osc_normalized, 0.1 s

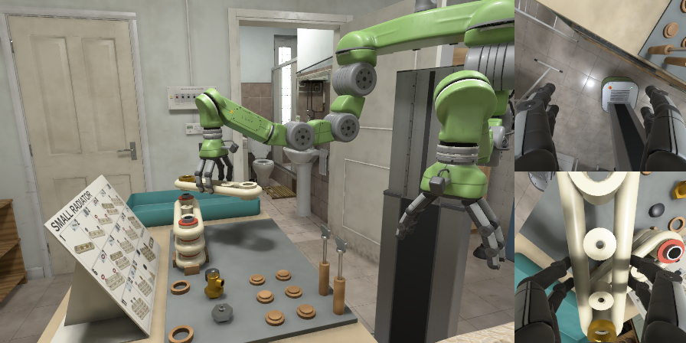R 556 -376 217, -2 0 -100, 93 37 -2, 79, tips 18 -47 147, 18 48 147, -18 48 147, -18 -47 147. L 461 252 210, 0 0 -100, 0 -100 0, 126, tips 18 74 147, 18 -74 147, -18 -74 147, -18 74 147. Base. Camera 1043 424 458, -62 -75 -21, -77 64 -2

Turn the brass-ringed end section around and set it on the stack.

[0.076, -0.042, -0.009, 0.000, 0.001, -0.207, -0.01, 0.000, 0.000, 0.000, 0.000, 0.000, 0.000, 0.000, 0.000, 0.000, 0.000, 0.000, 0.000, 0.000, 0.000, 0.000, 0.000, 0.000, 0.000, -1.00, 0.000, 0.000, 0.000, 0.000, 0.000, 0.000, 0.000, 0.000, 0.000, 0.000, 0.000, 0.000, 0.000, 0.000, 0.000]
